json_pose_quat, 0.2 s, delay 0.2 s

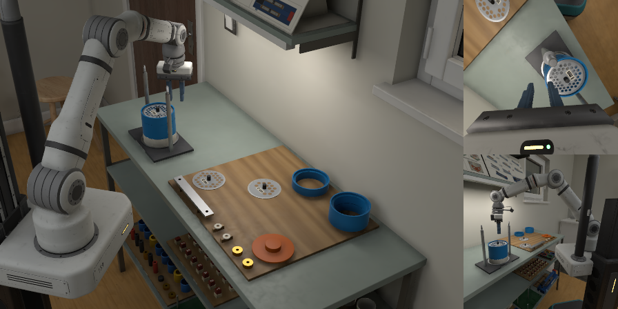R 154 624 189, 0 1 -100, -98 -17 0, 28. Base. Camera 764 -1030 1099, -20 81 -54, 97 25 0
{"arm": {"position": [0.154, 0.624, 0.189], "rotation": [0.002, -0.766, 0.643, 0.004], "gripper": 0.028}, "base": [0.000, 0.000, 0.000]}

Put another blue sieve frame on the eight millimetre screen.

{"arm": {"position": [0.254, 0.609, 0.195], "rotation": [0.003, -0.766, 0.643, 0.003]}}
